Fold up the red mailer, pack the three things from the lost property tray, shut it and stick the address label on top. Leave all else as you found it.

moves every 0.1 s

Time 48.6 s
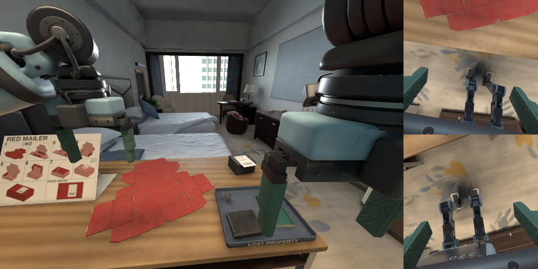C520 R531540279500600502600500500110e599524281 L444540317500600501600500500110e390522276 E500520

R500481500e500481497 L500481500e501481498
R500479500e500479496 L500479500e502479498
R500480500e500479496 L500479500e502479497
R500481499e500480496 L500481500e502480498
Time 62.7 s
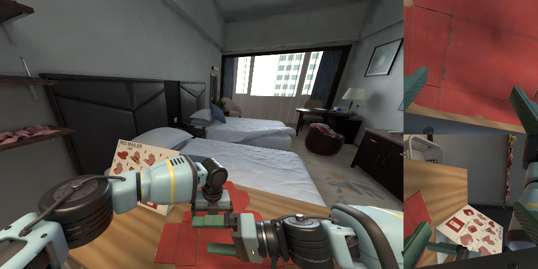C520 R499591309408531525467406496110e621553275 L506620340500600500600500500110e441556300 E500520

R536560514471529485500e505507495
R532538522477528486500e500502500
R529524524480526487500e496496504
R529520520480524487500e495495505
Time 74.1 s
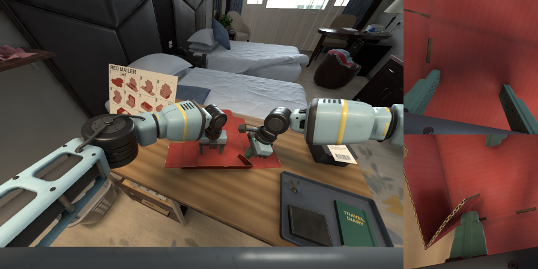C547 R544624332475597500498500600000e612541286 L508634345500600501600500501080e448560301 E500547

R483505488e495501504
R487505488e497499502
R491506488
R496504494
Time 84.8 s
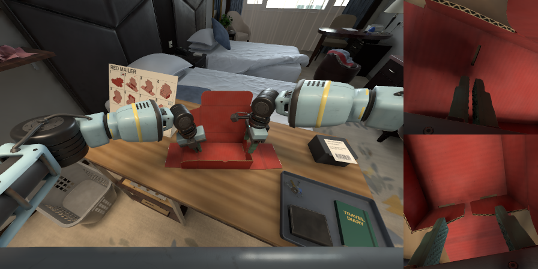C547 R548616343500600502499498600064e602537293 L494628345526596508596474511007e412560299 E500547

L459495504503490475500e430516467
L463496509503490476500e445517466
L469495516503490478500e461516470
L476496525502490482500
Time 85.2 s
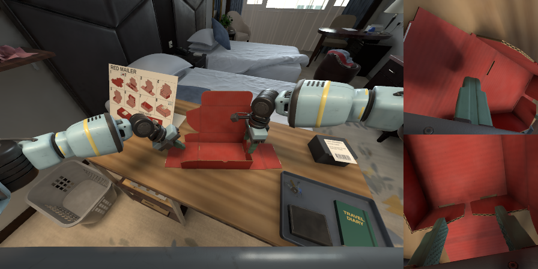C547 R548616343500600502499498600064e601537293 L475625348559578521574437523000e388567285 E500547

L482498533501490485500
L490497538500491487500
L497499538500492489500
L505502531500493491500
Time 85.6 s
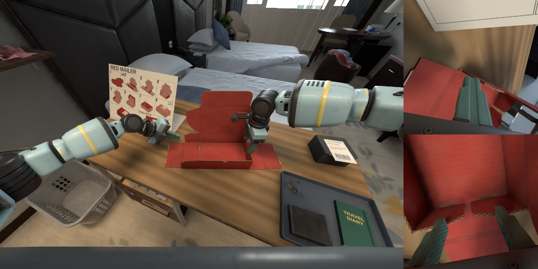C547 R548616343500600502499498600064e601537293 L469623362570564531557424531000e389573283 E500547

L512505522500495494500
L522509512500498497500
L531514503500499499500e519505509
L525513490e505500503
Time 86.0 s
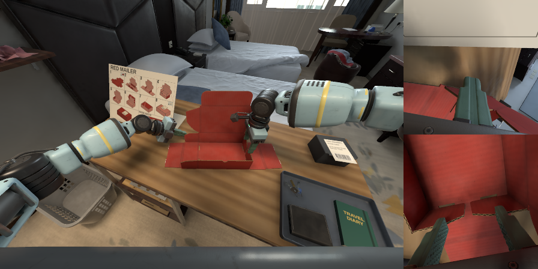C547 R548616343500600502499498600064e601537293 L478627368573560534550420534000e397578287 E500547

L510506476
L505503470505505503500
L509501473513511507500
L516502479516514515500
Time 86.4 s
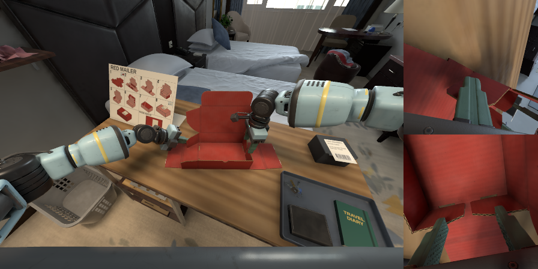C547 R548616343500600502499498600064e601537293 L483628356572560535557420521000e391575284 E500547

L521503483515514523500
L524502489514512528500
L525502494512509529500
L525502500509504528500
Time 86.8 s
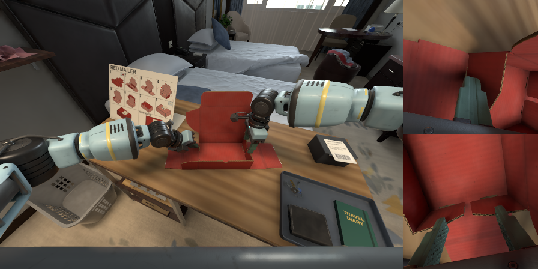C547 R548616343500600502499498600064e601537293 L493628350551577538584447494000e400567292 E500547

L524502505506498525500
L522502510505495522500
L518502514504495519500
L514502516502496513500
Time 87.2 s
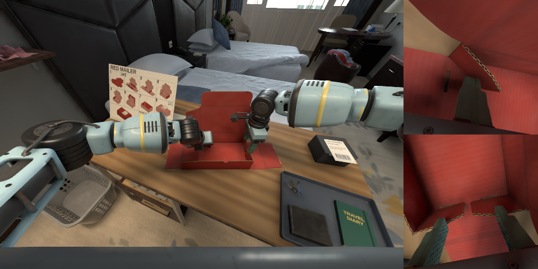C547 R548616343500600502499498600064e601537293 L502628354521586546598478495000e420562300 E500547

L510502516
L506502512e512497502
L503501506500500500500
L501501503
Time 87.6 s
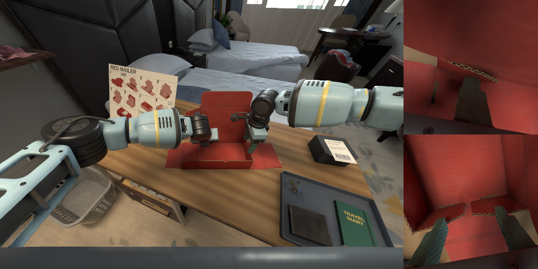C547 R548616344500600502499498600064e601537293 L505628358516587547599483497000e427561302 E500547

hold
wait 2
L500502503
L500503504
L501503505
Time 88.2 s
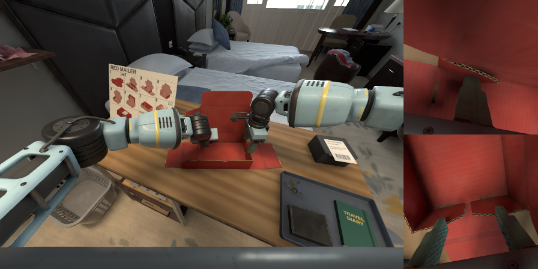C547 R548616344500600502499498600064e601537293 L504628358516587547599483497000e428561302 E500547

hold
hold
hold
L500502479492500502500
L499501458484501505500
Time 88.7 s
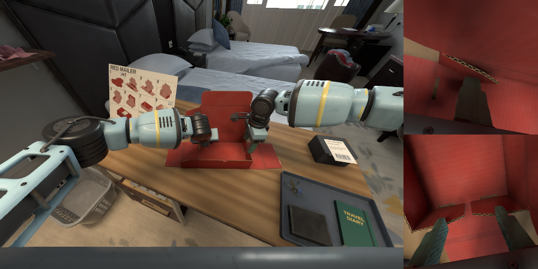C547 R548616344500600502499498600064e601537293 L505628355515589543599484498000e427561301 E500547

L495500458483501505500e496493501
L490500468486501504500
L482501479489500502500
L473501488492500500500
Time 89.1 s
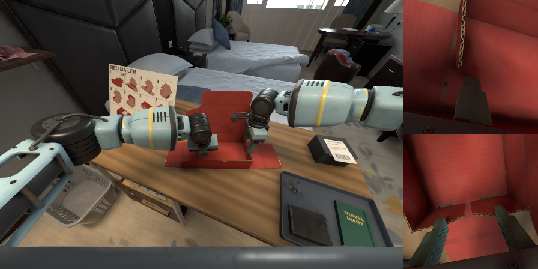C547 R548616344500600502499498600064e601537293 L500628340511596524599489499000e423559301 E500547

L463501494493501499500
L457501496492501499500
L454501494492501499500e460496488
L457500491492501499500e462495487
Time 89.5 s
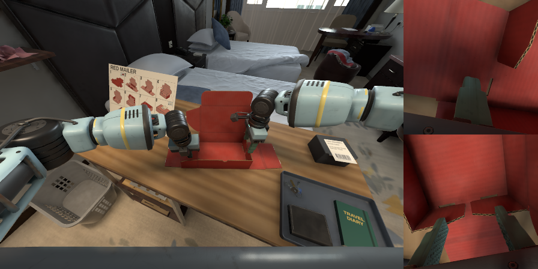C547 R548616344500600502499498600064e601537293 L482628336513598513599487500000e406559297 E500547

L467500486494500499500e468497487
L478501480
L488501475498500500500
L496502472
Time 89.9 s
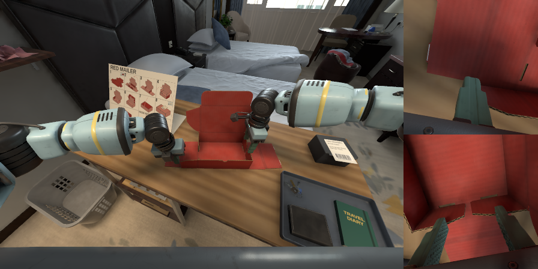C547 R548616344500600502499498600064e601537293 L471627329514599508599486500000e394558291 E500547

L505503478
L513503487
L524504497
L530504506e528501514
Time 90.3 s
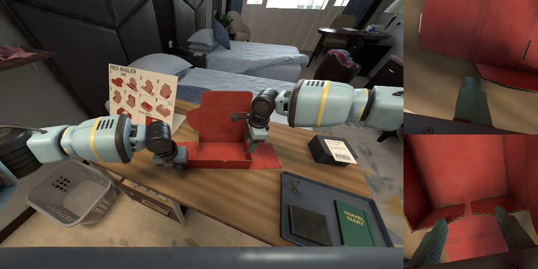C547 R548616344500600502499498600064e601537293 L477628320514599508599486500000e397560293 E500547

L520503514499500502500
L507501520498500503500
L503500523497500503500
L506500524497500504500
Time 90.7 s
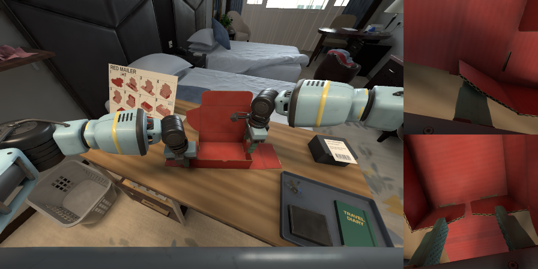C547 R548616344500600502499498600064e601537293 L482628327511599505599489500000e406559297 E500547

L513500523497500505500
R502513499 L519501521497500505500
L523501517497500505500
L524501512497500504500
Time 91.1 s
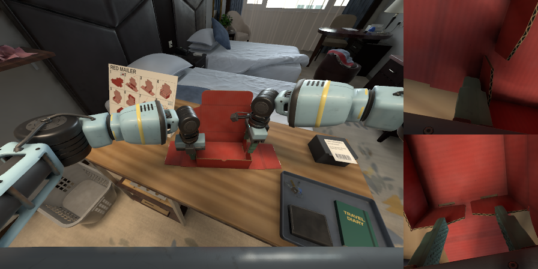C547 R548616344500600502499498600064e601537293 L489628335503600500600497501000e420559301 E500547

L526501505498500503500
L528501498498500502500e530499503
L525501491497500501500e523499501
L520501487e515501500
